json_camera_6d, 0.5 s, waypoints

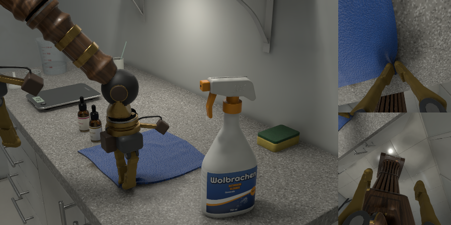R -274 68 592, 2 92 38, -19 38 -91, 100. L -90 146 827, 2 92 38, 53 31 -79, 3. Camera 1337, -2 -92 -38
{"right": {"position": [-0.274, 0.068, 0.592], "rotation": [0.982, 0.057, -0.181, -0.188, 0.377, -0.907], "gripper": 0.100}, "left": {"position": [-0.090, 0.146, 0.827], "rotation": [0.847, -0.220, 0.484, 0.531, 0.310, -0.788], "gripper": 0.003}}

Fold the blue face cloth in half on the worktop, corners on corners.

{"right": {"position": [-0.274, 0.068, 0.592], "rotation": [0.982, 0.056, -0.181, -0.189, 0.378, -0.907], "gripper": 0.100}, "left": {"position": [-0.108, 0.092, 0.833], "rotation": [0.847, -0.219, 0.484, 0.528, 0.244, -0.813], "gripper": 0.000}}
